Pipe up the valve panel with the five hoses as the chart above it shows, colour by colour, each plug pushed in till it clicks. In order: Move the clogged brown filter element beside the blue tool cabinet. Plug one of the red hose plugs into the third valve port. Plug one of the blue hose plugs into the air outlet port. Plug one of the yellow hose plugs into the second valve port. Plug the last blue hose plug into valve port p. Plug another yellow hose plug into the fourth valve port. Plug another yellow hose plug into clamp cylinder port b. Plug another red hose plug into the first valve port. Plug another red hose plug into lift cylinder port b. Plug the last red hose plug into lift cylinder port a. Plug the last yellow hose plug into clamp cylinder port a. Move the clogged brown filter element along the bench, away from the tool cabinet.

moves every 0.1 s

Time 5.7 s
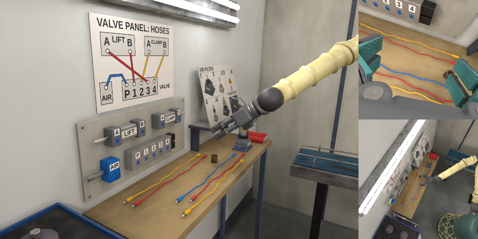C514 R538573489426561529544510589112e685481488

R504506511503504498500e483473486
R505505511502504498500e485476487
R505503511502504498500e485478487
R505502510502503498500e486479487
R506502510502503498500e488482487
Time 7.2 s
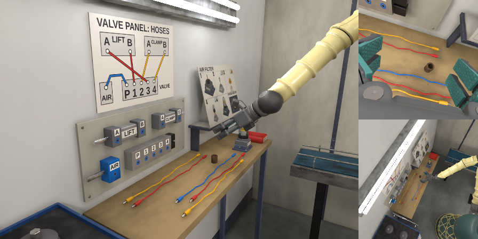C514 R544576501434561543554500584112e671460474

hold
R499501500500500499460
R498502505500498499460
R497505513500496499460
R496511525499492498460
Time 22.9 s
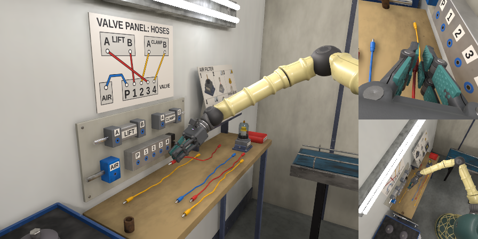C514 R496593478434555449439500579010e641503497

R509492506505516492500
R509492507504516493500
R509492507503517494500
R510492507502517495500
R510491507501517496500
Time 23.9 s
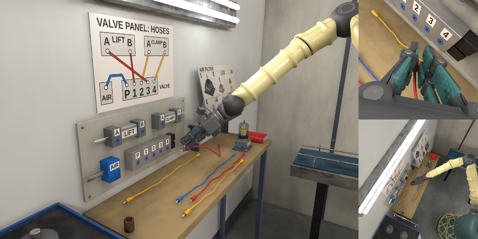C514 R507583487425566503504500600010e644470480

R489500496501517505500e487501498
R486503494502517507500e486510504
R488504494502517508500e487516508
R489504495503516509500e484519509
R487504494504515509500e480520508
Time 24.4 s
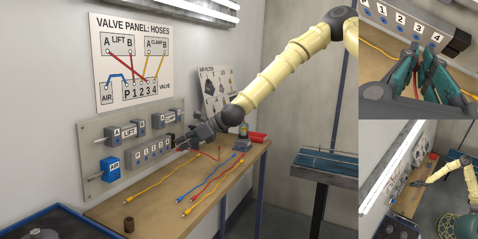C514 R501584485422555529535500594010e636474481

R484506493504515509500e473519505
R483507492504514508500e467517500
R483506492503510506500
R486505494502506504500
R492503497
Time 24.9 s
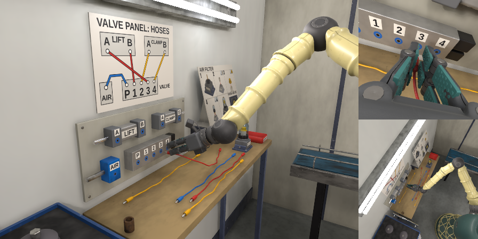C514 R492587481424543549554500584010e622482481

hold
hold
hold
hold
R498499501501501500500
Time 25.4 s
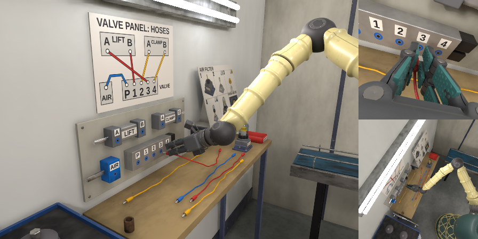C514 R492588481424543549554500584010e621482481

R497499502501503500500
R497500503500503500500
R496500503500503500500
R496499504
R496499503500502500500
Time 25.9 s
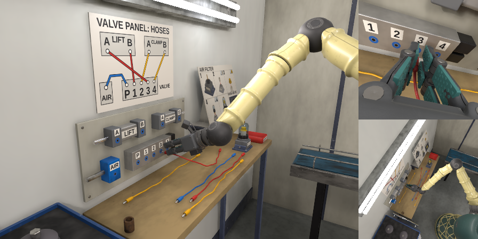C514 R490588483426542553558500581010e618482479

R496499502
R496499502
R496500502
R495500502
R495500502
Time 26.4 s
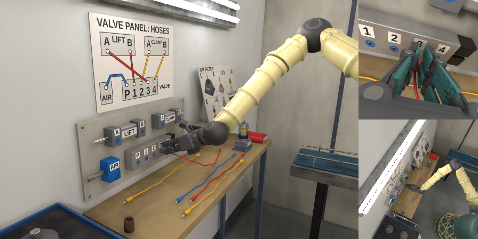C514 R488587485427542554559500581010e616483479

R494500502
R494500503
R494500503
R494500504
R493500504
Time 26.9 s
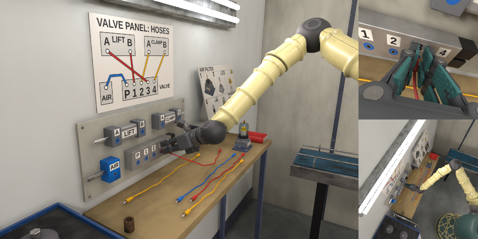C514 R486587485427543553559500581010e615483478

R492500505
R492500505
R493499505
hold
hold
R495499503
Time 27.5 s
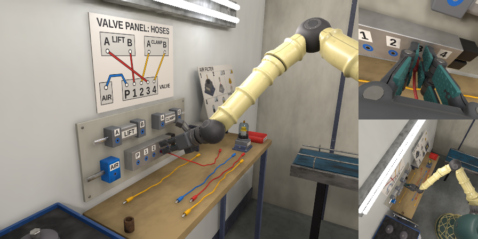C514 R485588486428544553559500581010e614483478

R497499502
R499499500e499501501
R501499499
R502499499
hold
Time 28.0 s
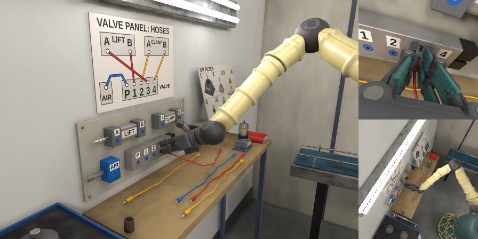C514 R485588486427542554559500581010e614483478

hold
R501499500500501500514
hold
R500499500
hold
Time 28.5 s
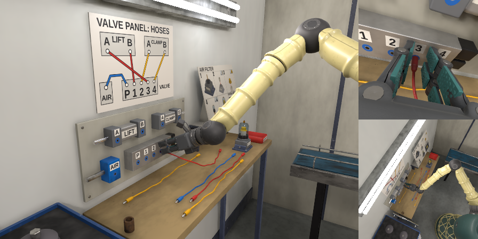C514 R485587486427542554560500580024e615483478

hold
hold
R499500499
hold
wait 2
R503494497500497499500
